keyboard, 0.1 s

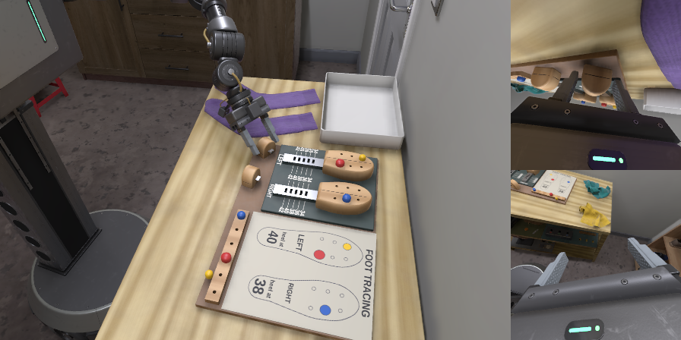R -678 381 232, 80 58 -16, 6 -34 -94, 110. L 5 699 807, 46 73 -50, 74 0 67, 63. Base. Camera 1558, -2 70 71, 100 3 0

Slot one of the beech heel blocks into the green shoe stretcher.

L> f2
